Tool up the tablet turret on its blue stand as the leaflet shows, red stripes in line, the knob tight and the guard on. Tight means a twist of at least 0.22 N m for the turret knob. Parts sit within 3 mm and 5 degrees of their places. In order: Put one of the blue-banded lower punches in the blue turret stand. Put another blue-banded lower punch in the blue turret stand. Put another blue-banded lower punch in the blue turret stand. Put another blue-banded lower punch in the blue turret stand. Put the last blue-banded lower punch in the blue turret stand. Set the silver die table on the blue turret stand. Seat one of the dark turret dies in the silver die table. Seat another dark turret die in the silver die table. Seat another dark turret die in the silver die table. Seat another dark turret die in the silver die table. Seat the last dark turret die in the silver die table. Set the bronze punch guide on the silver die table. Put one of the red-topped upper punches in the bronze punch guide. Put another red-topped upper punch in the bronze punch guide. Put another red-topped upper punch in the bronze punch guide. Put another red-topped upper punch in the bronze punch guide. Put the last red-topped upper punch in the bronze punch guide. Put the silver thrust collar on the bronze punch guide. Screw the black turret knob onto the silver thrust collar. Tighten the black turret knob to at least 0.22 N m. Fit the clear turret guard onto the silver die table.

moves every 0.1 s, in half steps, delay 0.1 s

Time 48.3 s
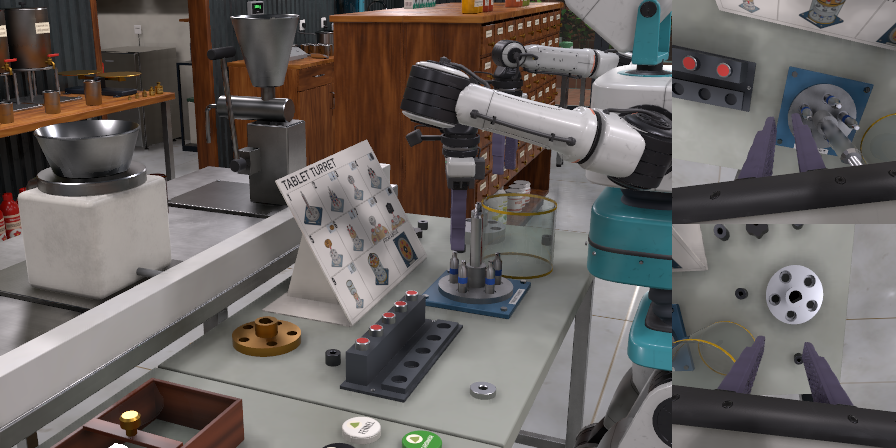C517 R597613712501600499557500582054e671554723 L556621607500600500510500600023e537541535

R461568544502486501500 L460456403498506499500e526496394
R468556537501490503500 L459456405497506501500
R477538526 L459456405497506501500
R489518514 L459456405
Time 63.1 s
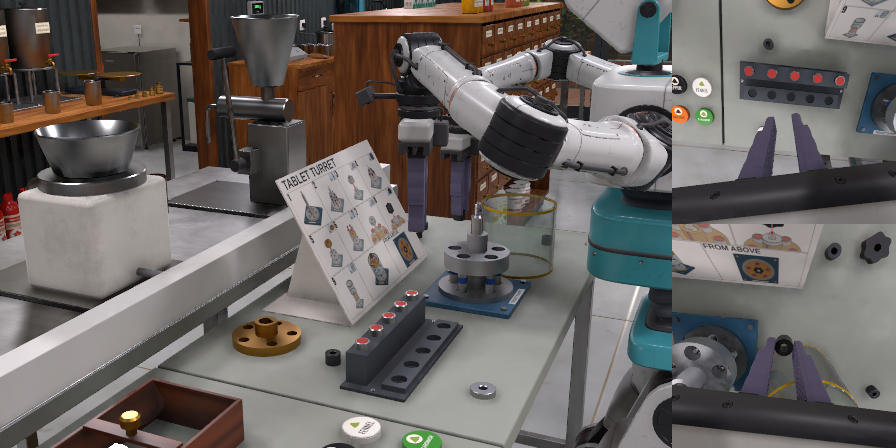C517 R567622667500600501548499588025e626546711 L533596554500600499519500598023e557547485

R505440407
R511440408
R517438410
R522440410
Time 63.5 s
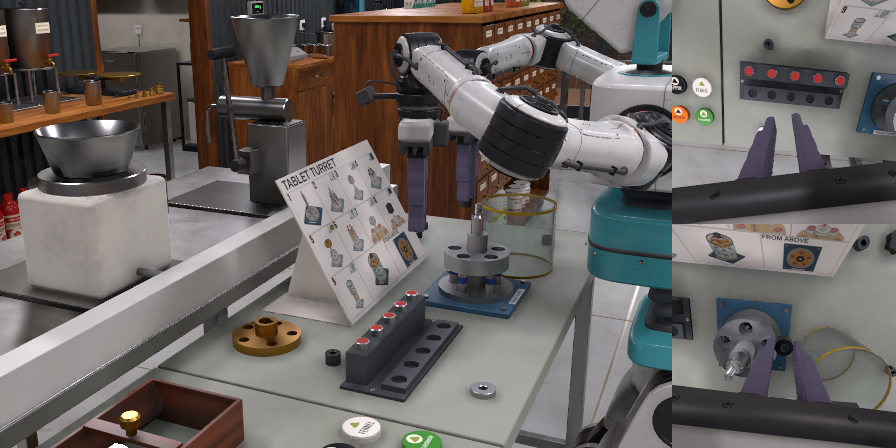C517 R567609647500600501548499588025e617538702 L533596554500600499519500598023e557547485

R524450410e474458447
R523468411
R519510425
R515556444
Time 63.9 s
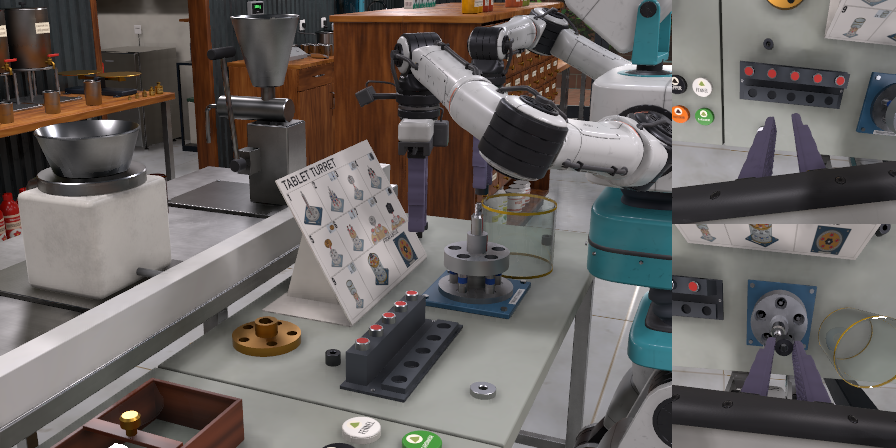C517 R572598627500600501548499588025e611529691 L533596554500600499519500598023e557547485

R510590464
R506602478e472540488
R503592490e479534492
R502574497
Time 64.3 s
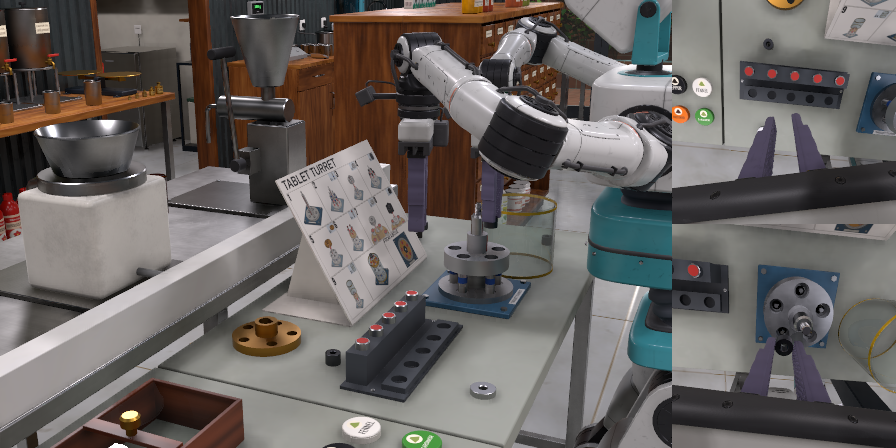C517 R574615618501600500548499588025e604535686 L533596554500600500519500598023e557547485

R500542500
hold
hold
hold
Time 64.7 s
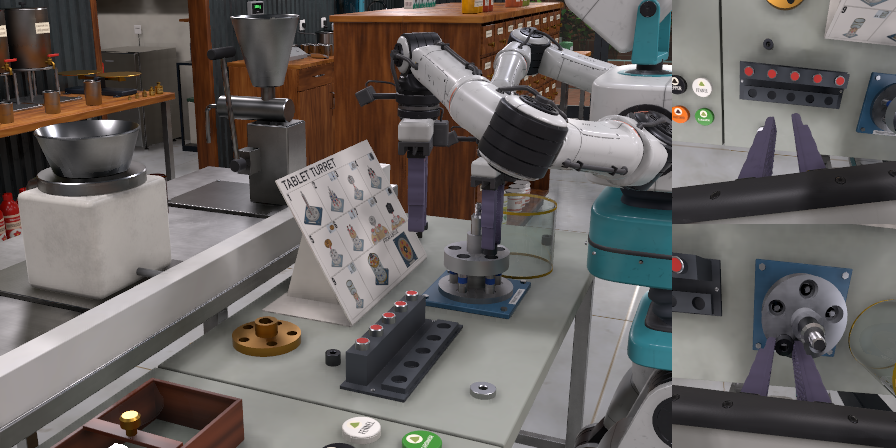C517 R574625618500600500548500588025e602540685 L533596554500600500519500598023e557547485

hold
R503510499
R503522499
R503528499
R500526500
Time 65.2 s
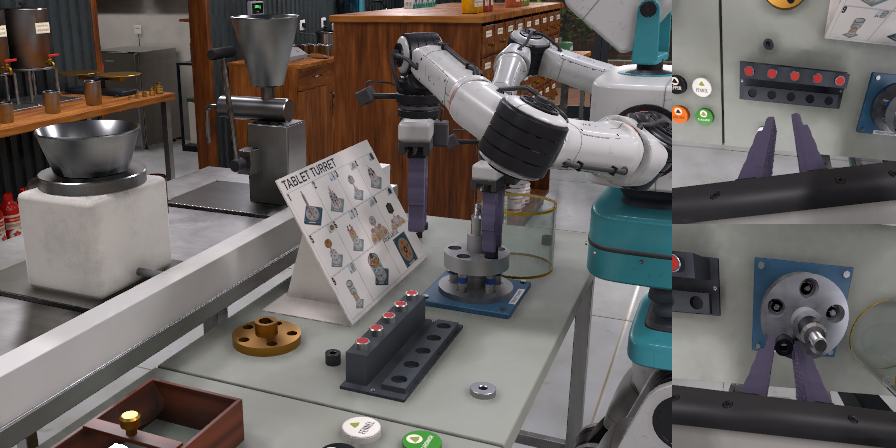C517 R575627618500600500548500588025e601541685 L533596554500600500519500598023e557547485

R500514500
hold
hold
R500502500500500500510
hold
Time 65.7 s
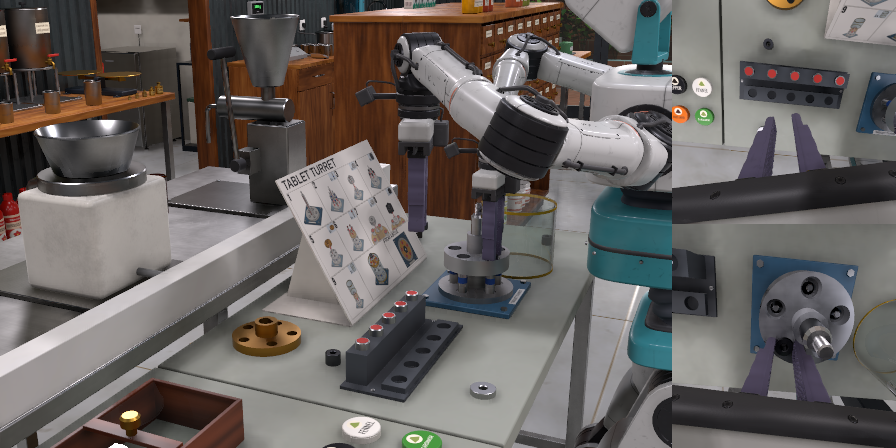C517 R575631618500600500548500588025e601542685 L533596554500600500519500598023e557547485

hold
hold
hold
hold
R499486502
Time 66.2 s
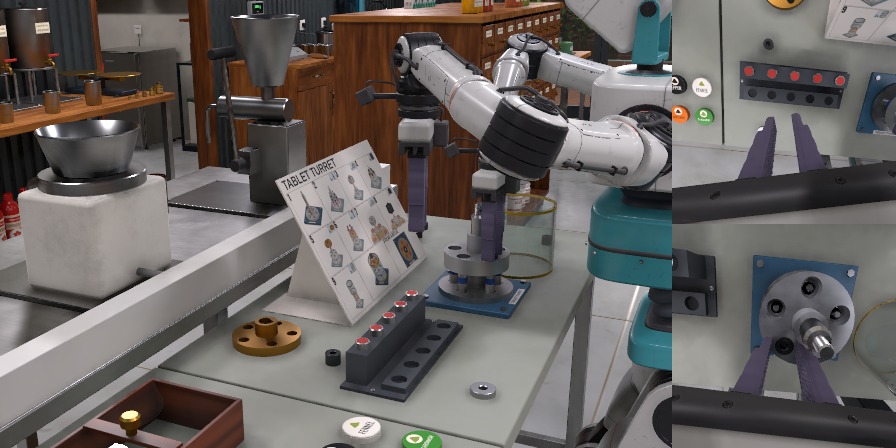C517 R575631618500600500548500588035e601542685 L533596554500600500519500598023e557547485

R499460502
R500430504500504500500
R499408509500508500500
R497398521500512500500
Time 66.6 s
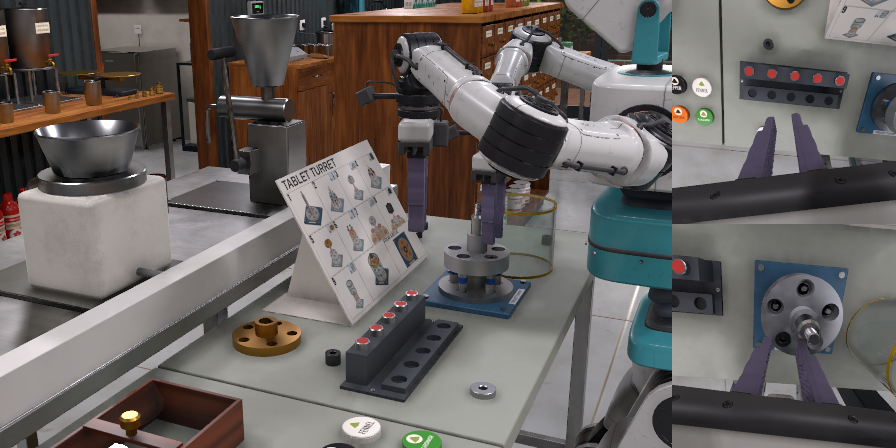C517 R575620618500600500549500587035e603539686 L533596554500600500519500598023e557547485

R495400539500516500500e543452526
R495422562501522498500
R491454588501526498500
R489484603500528500500
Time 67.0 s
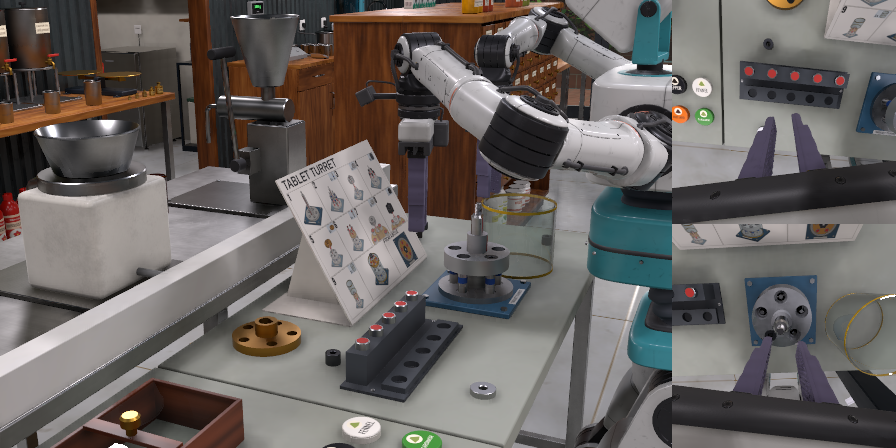C517 R574601629500600500561500579035e612529692 L533596554500600500519500598023e557547485

R488504609500528500500
R489514610501528498500e552518553
R488516609503530499500e550516544
R488514609502530501500e549518539
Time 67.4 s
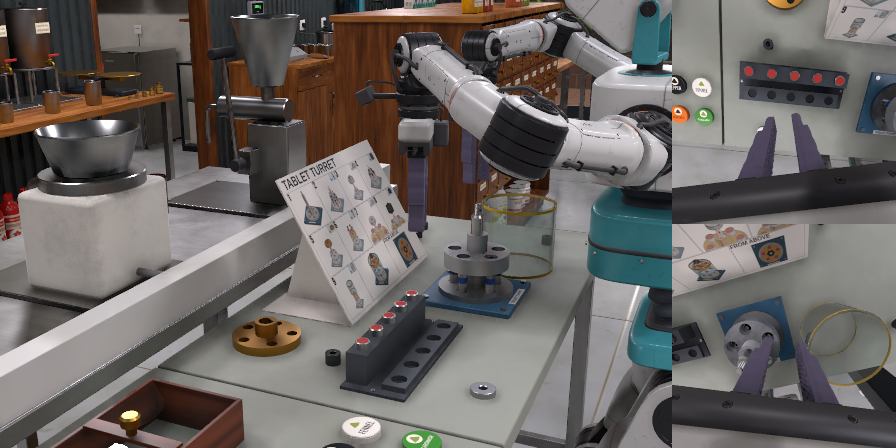C517 R571602653500600499577500564035e624533705 L533596554500600500519500598023e557547485

R488514609502528501500e547520535
R486514608501528498500e536522529
R477514608501528498500e525518520
R466516603502528501500
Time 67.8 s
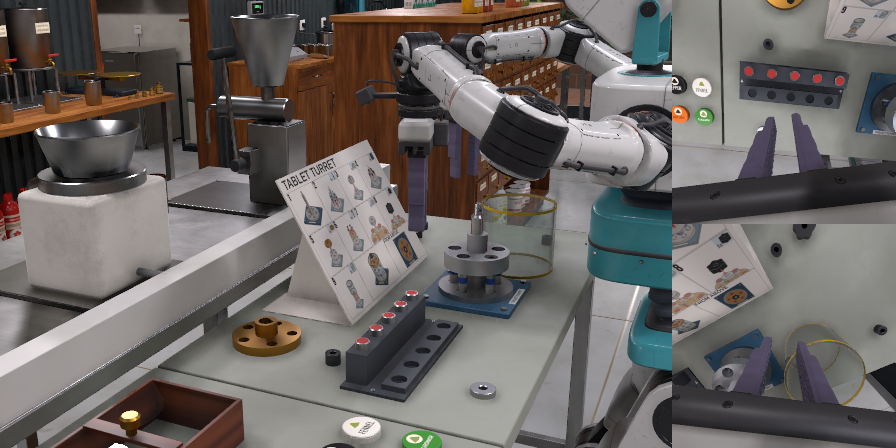C517 R568605677500600499589500546035e634537713 L533596554500600500519500598023e557547485

R449514596502528501500
R433516583502528501500
R421524569502528501500
R423544554502528501500
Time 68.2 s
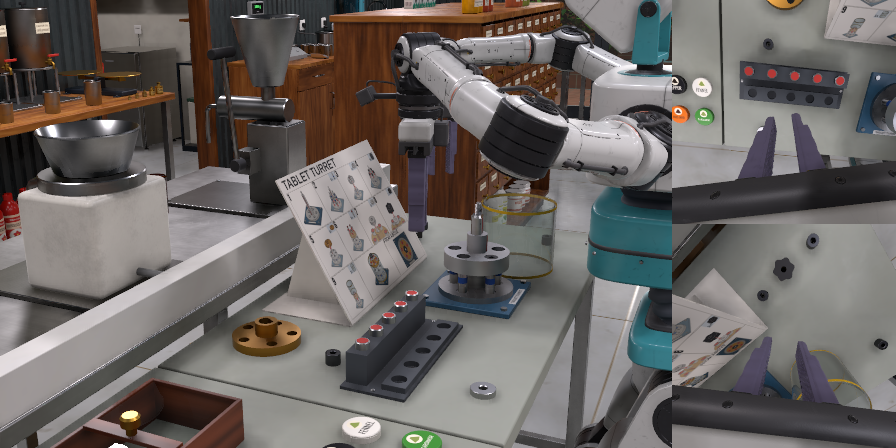C517 R557608697500600499597500526035e632541713 L533596554500600500519500598023e557547485

R437572539502526501500
R456594527503522502500
R472606516503518502500e470542489
R482600506502512501500
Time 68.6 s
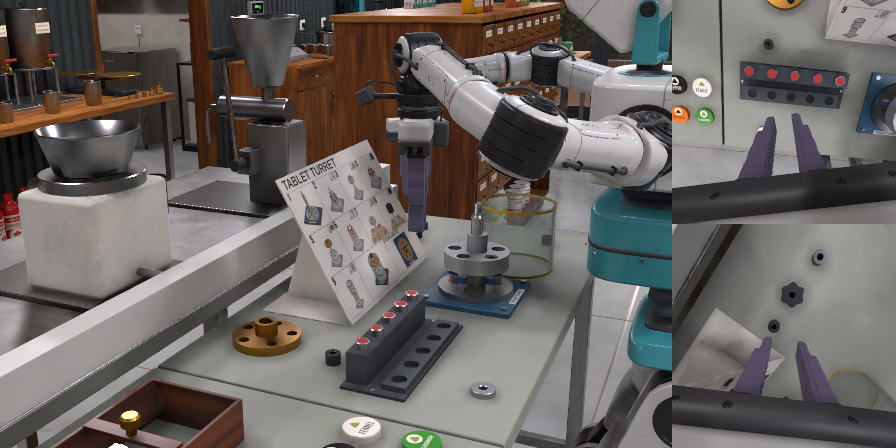C517 R545625706501600500600499507035e620549708 L533596554500600500519500598023e557547485

R490586501501506503500
R496560500501502503500
R499526497
hold
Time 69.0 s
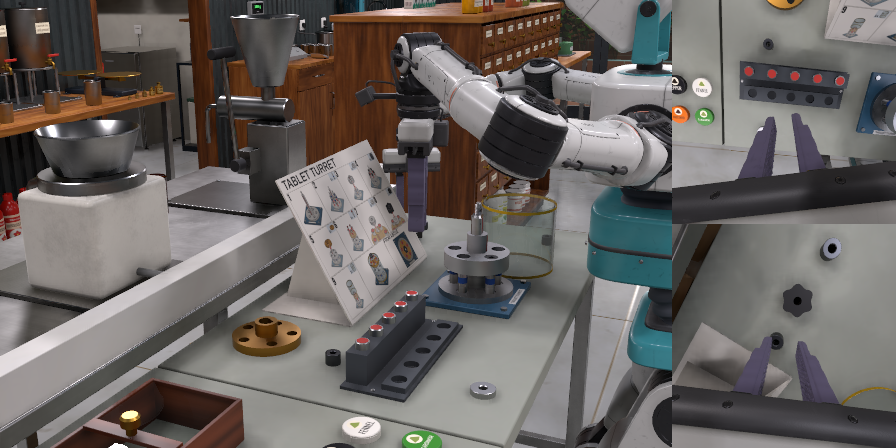C517 R544641706501600500600499503035e617557707 L533596554500600500519500598023e557547485

hold
hold
R491510495493504500500
R485520491487508502500
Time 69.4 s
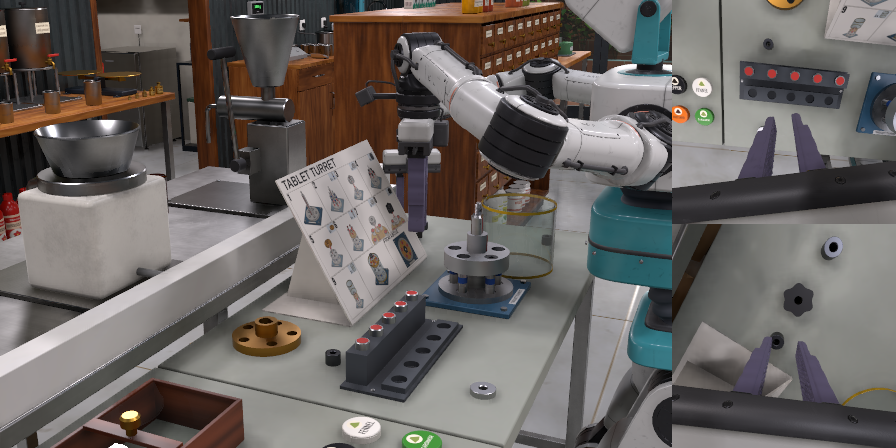C517 R543641706500600499600500503035e617557707 L533596554500600500519500598023e557547485

R487530490483510501500
R491534492481510500500
R494536494488506500500
R498532496
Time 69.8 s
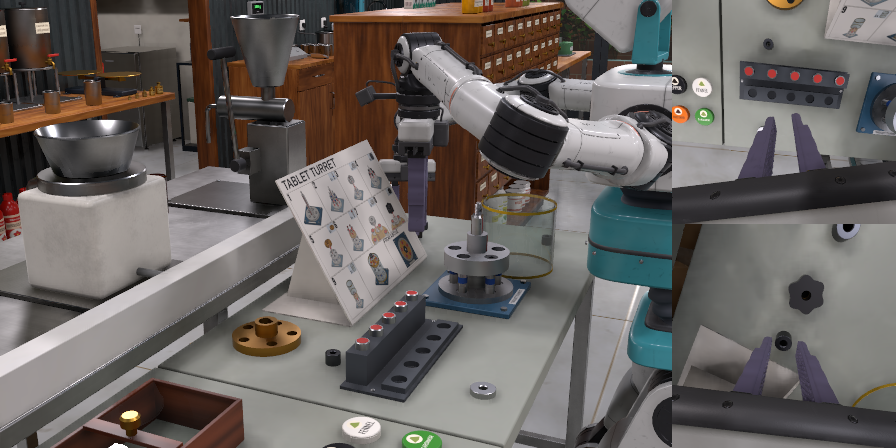C517 R541648704499599487600500495035e614563705 L533596554500600500519500598023e557547485

R500518500
hold
hold
hold
R500500500500500500465
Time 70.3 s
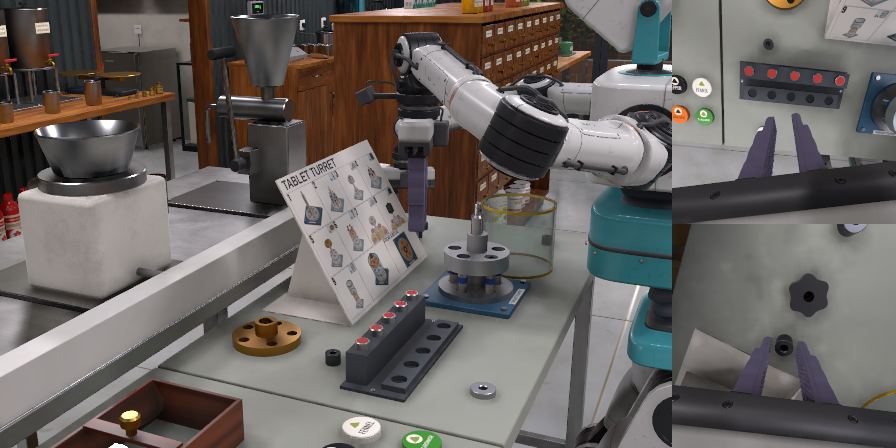C517 R541651704499599487600500495035e614566705 L533596554500600500519500598023e557547485

hold
hold
hold
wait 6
R509470494
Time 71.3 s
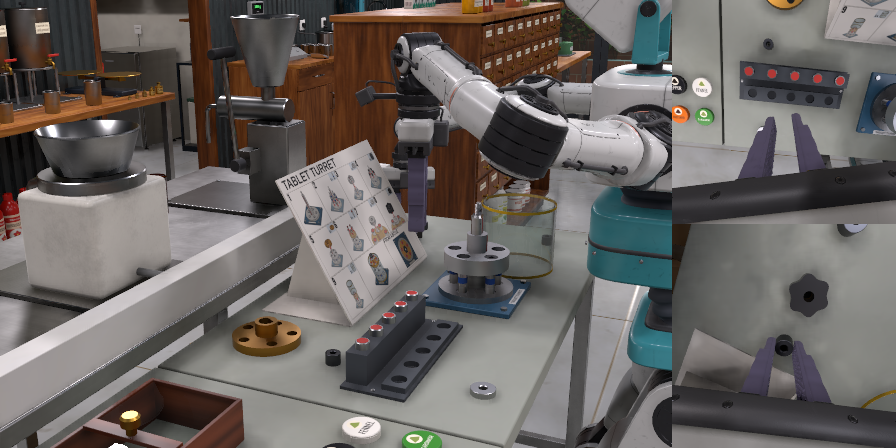C517 R541651704499599487600500495025e614566705 L533596554500600500519500598023e557547485

R520442486500496500500
R541438475499492502500
R558454465498488499500
R558470462498486499500
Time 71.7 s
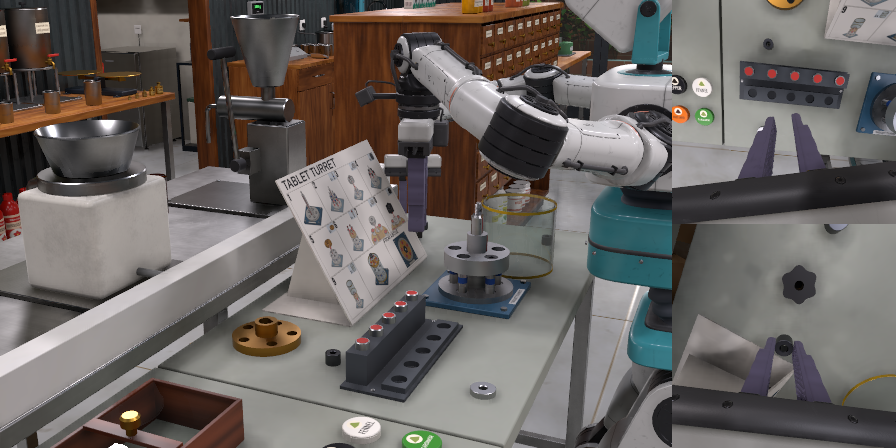C517 R545642701499599487600501498025e620560710 L533596554500600500519500598023e557547485

R550482460498486499500
R548482440499482497500e528478512
R546474420499478497500e516472505
R532472405499476497500
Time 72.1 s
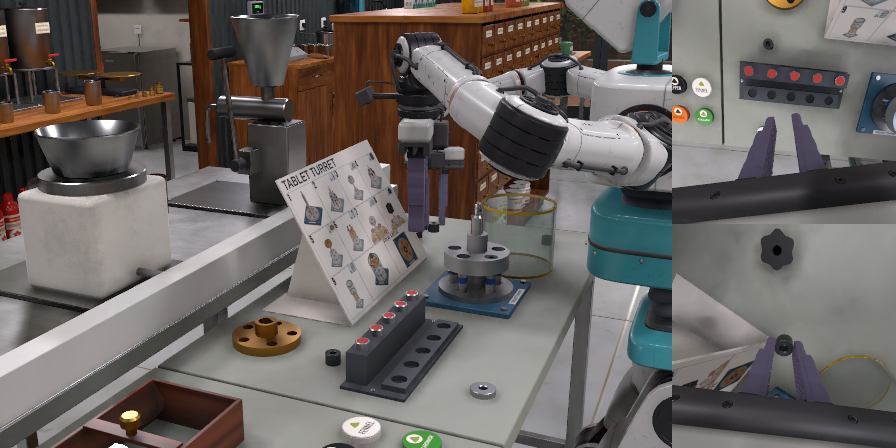C517 R557637691500599487599501510025e629555715 L533596554500600500519500598023e557547485

R514472399498476499500
R502472396498476499500
R496472395498476499500
R496472395498476499500
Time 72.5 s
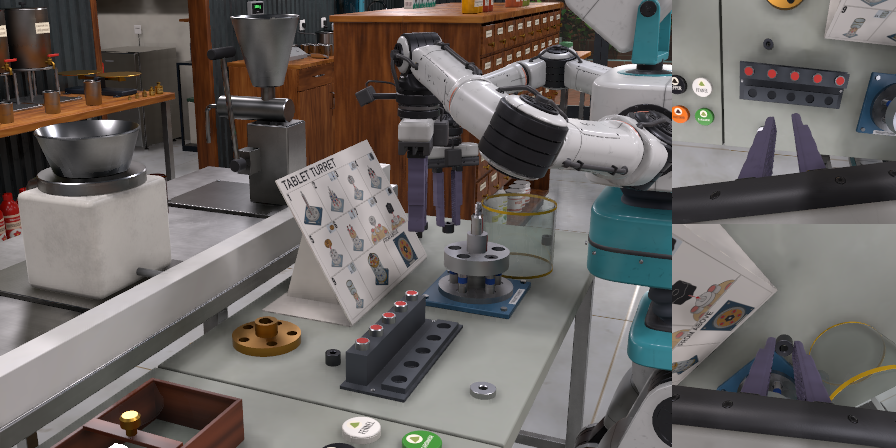C517 R561630669503599487596501528025e625551712 L533596554500600500519500598023e557547485

R495472396500476500500e448478455
R495474396500478500500e448480450
R494480398500484500500e449484446
R494496417498490499500
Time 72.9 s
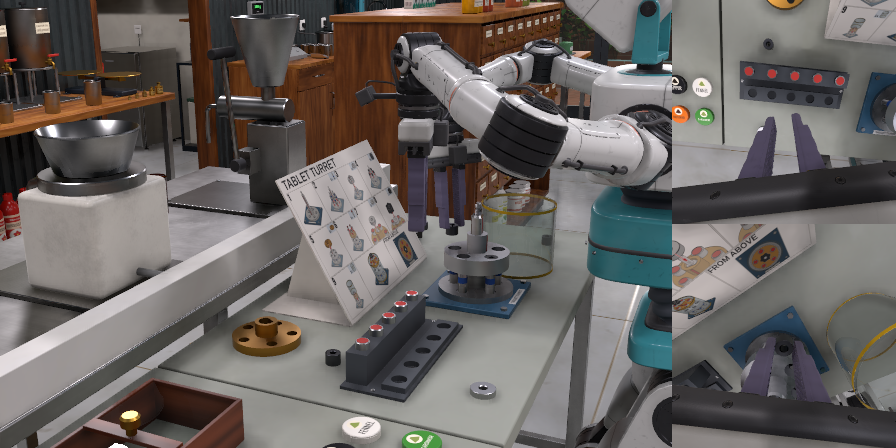C517 R560625646506599488590500544025e613547702 L533596554500600499519500598023e557547485

R496510441497494501500
R500512469
hold
hold
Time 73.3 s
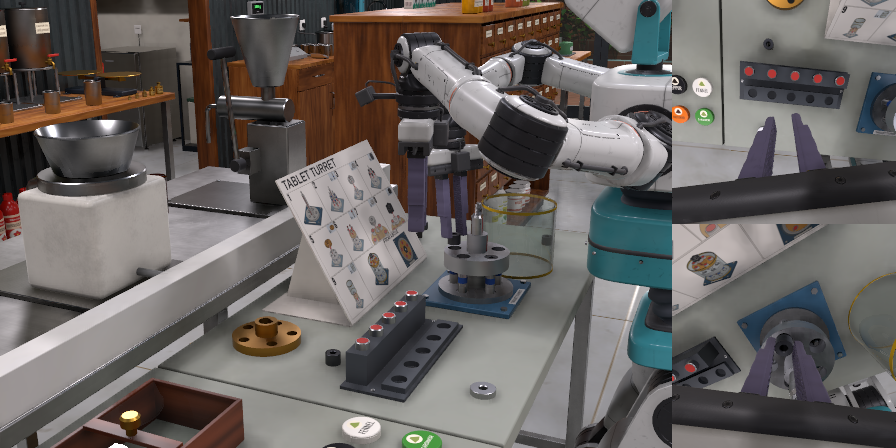C517 R559625633507599488587500549025e606547694 L533596554500600500519500598023e557547485

hold
R500510500
R502520501501500498500
R502526501
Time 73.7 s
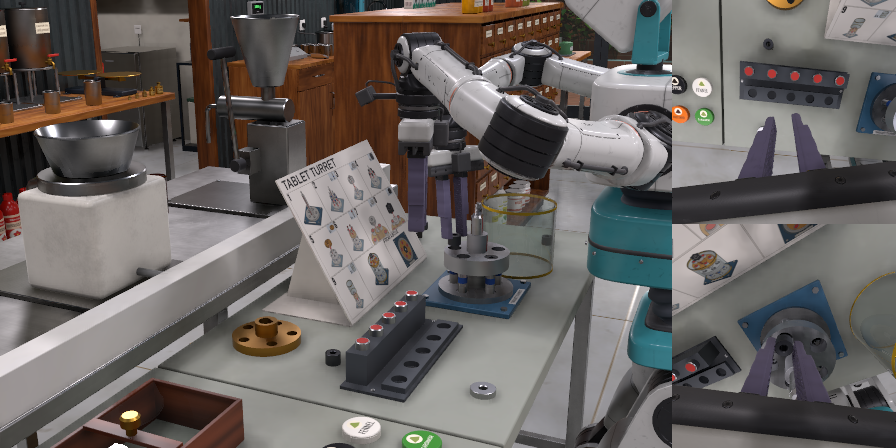C517 R559626633506599488587501549025e606547695 L533596554500600500519500598023e557547485

R500522500
R500514500
hold
hold
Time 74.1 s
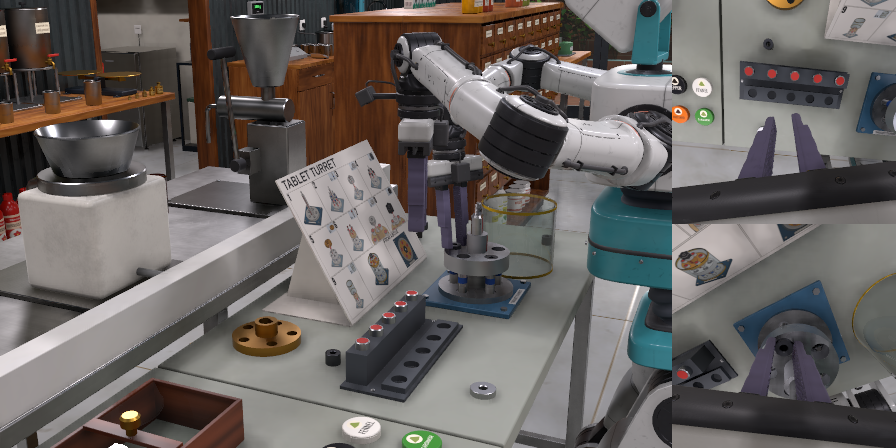C517 R559630633507599488587500549025e605550694 L533596554500600500519500598023e557547485

R500502500500500500510
hold
hold
hold
hold
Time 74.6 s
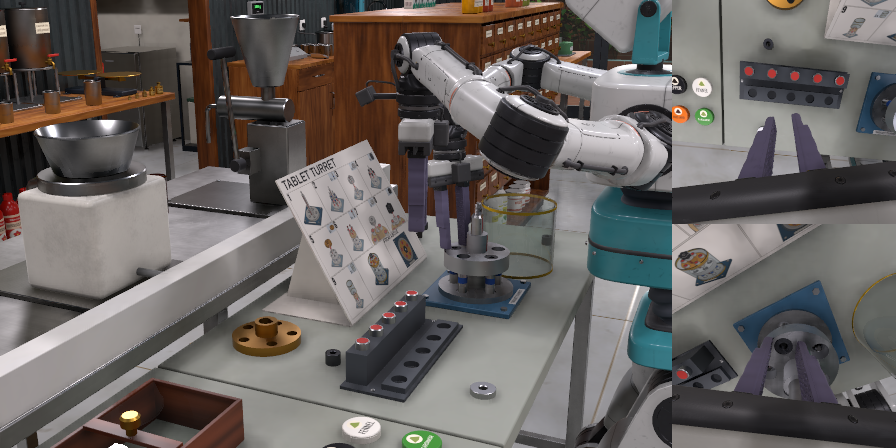C517 R559630633507599488587500549035e605550694 L533596554500600500519500598023e557547485

hold
R498490499
R500470500
R508448510
R524430526500496500500
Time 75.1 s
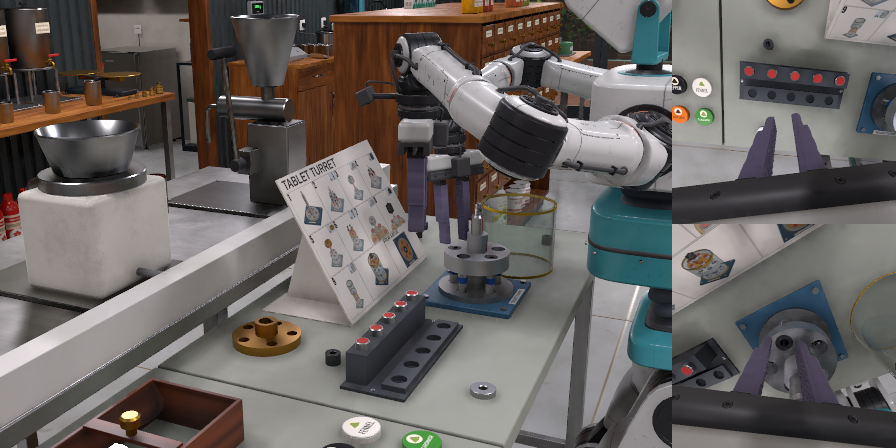C517 R559626633507599488587500549035e606548694 L533596554500600500519500598023e557547485

R542436546502492501500
R557458565502490501500e564474553
R566478577502488501500e576486560
R571492583504484500500e582500561
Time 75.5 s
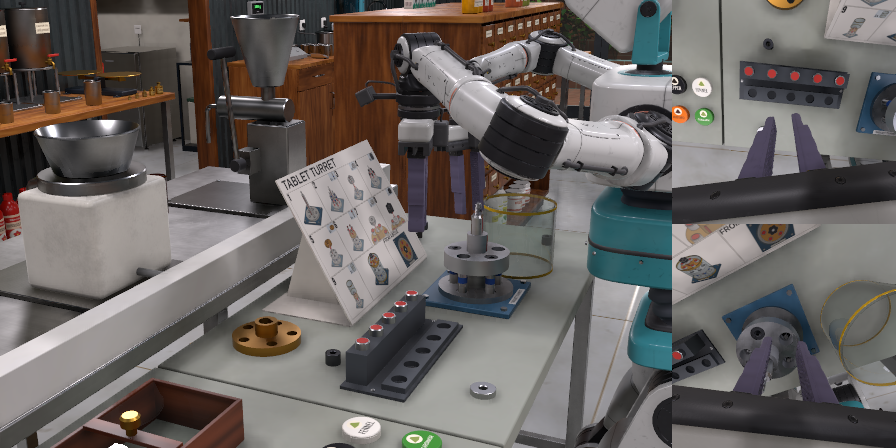C517 R569615644506599489584501554035e616542703 L533596554500600500519500598023e557547485

R572500581504482500500e584506555
R572502581504482500500e589508549
R571502583504482500500
R571500583504484500500
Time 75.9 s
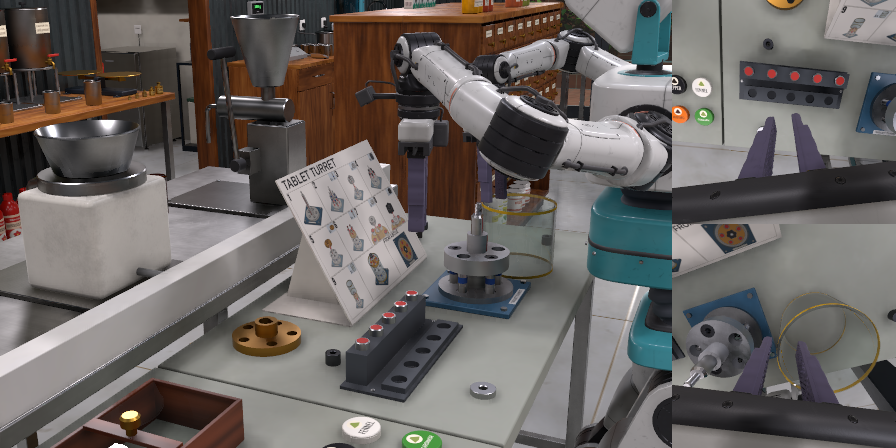C517 R585614662505600493576501564035e635543715 L533596554500600500519500598023e557547485

R571500583503484502500
R571500583503482502500
R571500583504482500500
R571500583504482500500e607528504
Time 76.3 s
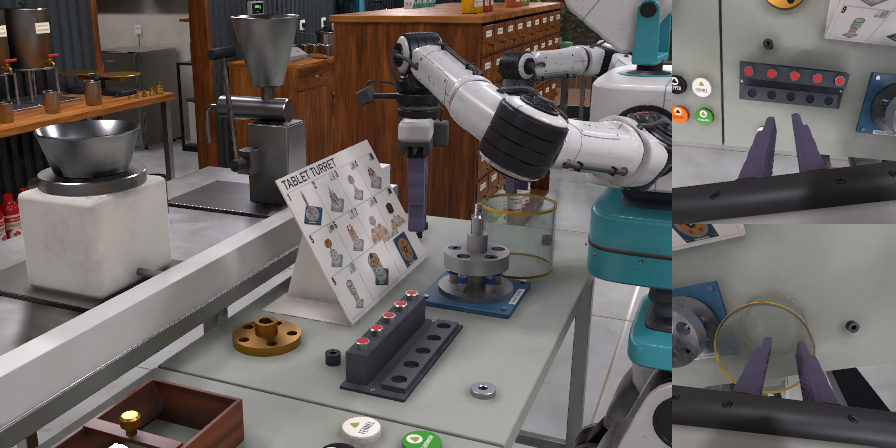C517 R601614680503600495568501574035e659549722 L533596554500600500519500598023e557547485

R571502580504482500500e607532497
R571506580503484502500e606540487
R567522578503484502500
R558546570503484502500
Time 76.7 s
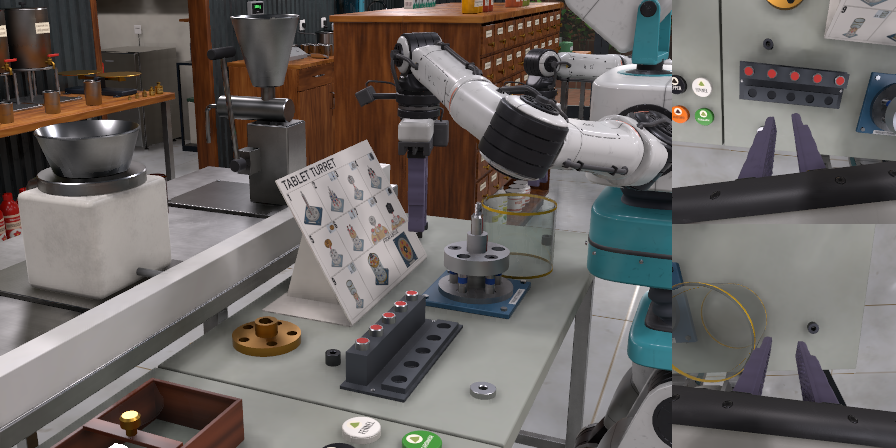C517 R616615697501600497558501582035e683556721 L533596554500600500519500598023e557547485

R547572554504486500500
R531592537504488500500
R517592522503492502500
R508580510502496501500
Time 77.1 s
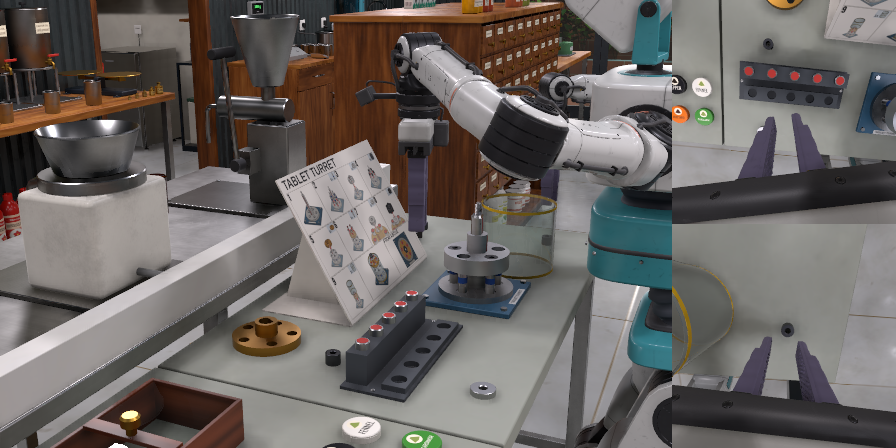C517 R625631707500600499549500587035e699564716 L533596554500600500519500598023e557547485

R502554504
R502524501
hold
hold
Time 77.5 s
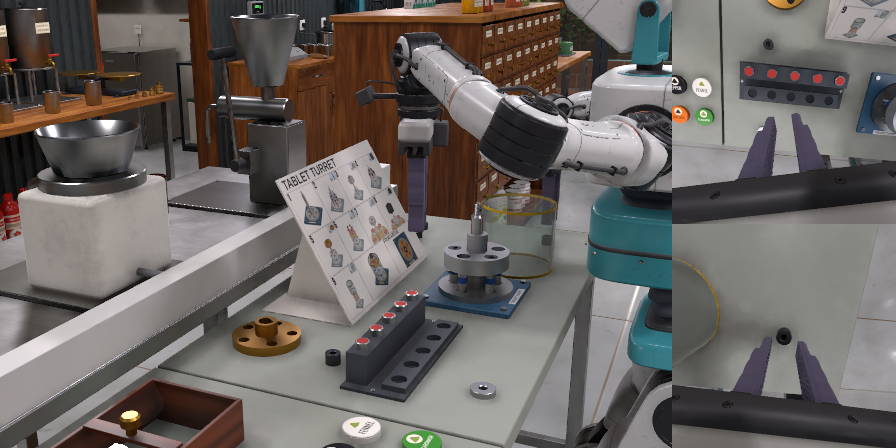C517 R626641708500600500548500588035e700565716 L533596554500600500519500598023e557547485

hold
R496526502
R495550501
R497550501
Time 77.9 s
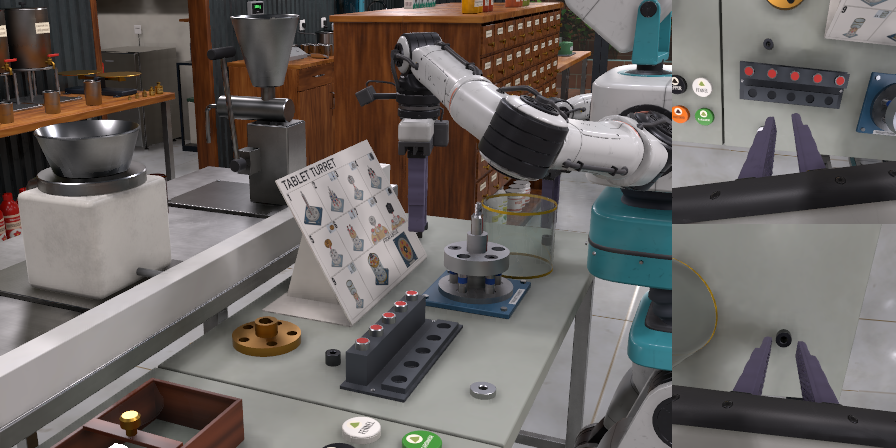C517 R625645708500600500548500588035e700565716 L533596554500600500519500598023e557547485

R499534502
R500516500
hold
R500500500
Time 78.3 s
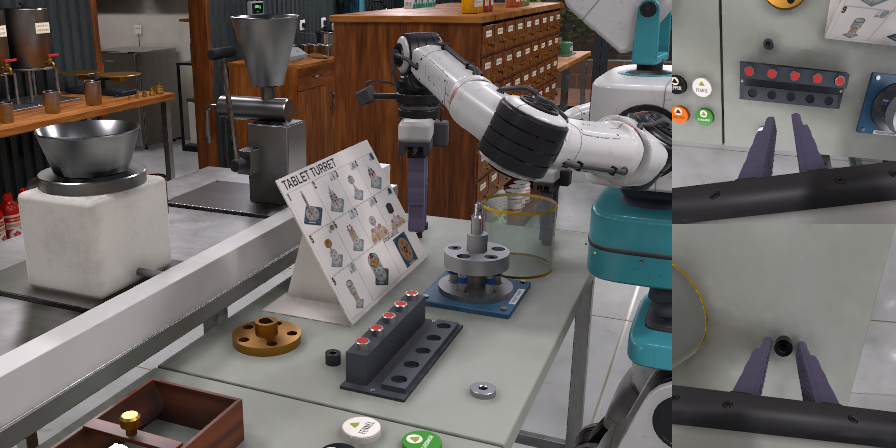C517 R625651708500600500548500588035e698565717 L533596554500600500519500598023e557547485

R500500500
R500500500500500500465
hold
hold
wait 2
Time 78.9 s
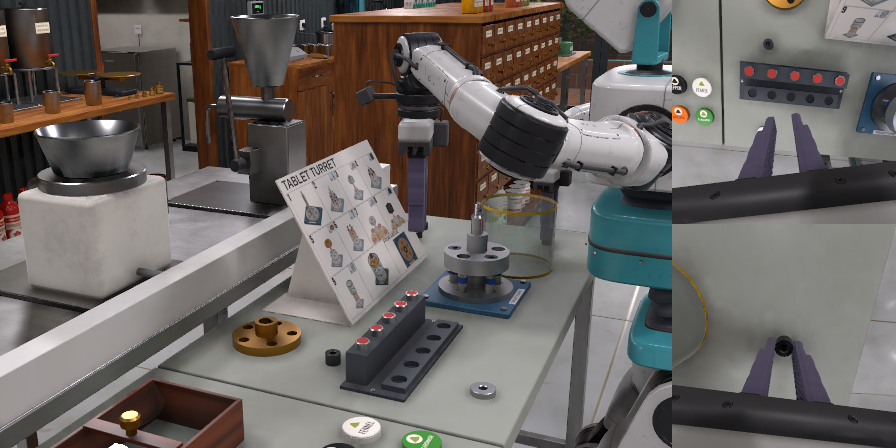C517 R625651708500600500548500588024e698565717 L533596554500600500519500598023e557547485

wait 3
R498468499
R499434497
R499410495500498500500
R495398492
